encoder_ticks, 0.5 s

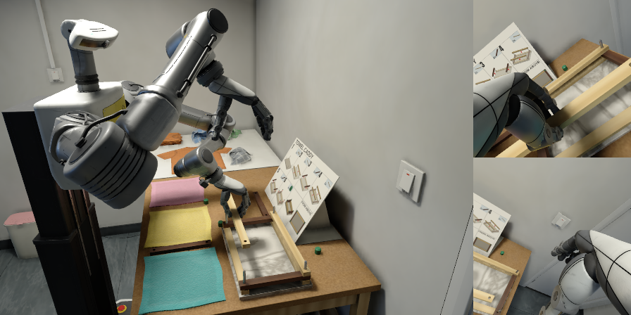R joints 73 78 -28 118 -96 101 -126, 499 -260 515, 0 0 -100, 100 0 0, 104, tips 9 -10 133, 25 112 135, 7 113 135, -11 113 131. L joints 66 25 -90 126 28 -104 119, 485 -41 149, 0 -1 -100, -99 -11 0, 19, tips 16 -34 134, 25 -69 135, 6 -69 135, -11 -68 131. Torso joints 785. Base. Camera 465 -1010 771, 3 92 -39, 100 -4 -2
2882,2939,1731,3391,954,3192,612,104,9,-10,133,25,112,135,7,113,135,-11,113,131,2795,2331,1022,3480,2370,861,3403,19,16,-34,134,25,-69,135,6,-69,135,-11,-68,131,785,0,0,2048

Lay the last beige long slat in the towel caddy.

2883,2938,1730,3391,955,3193,612,104,9,-10,133,25,112,135,7,113,135,-11,113,131,2806,2233,1026,3398,2382,849,3414,4,14,-45,131,24,-62,133,6,-64,134,-11,-64,130,785,0,0,2048
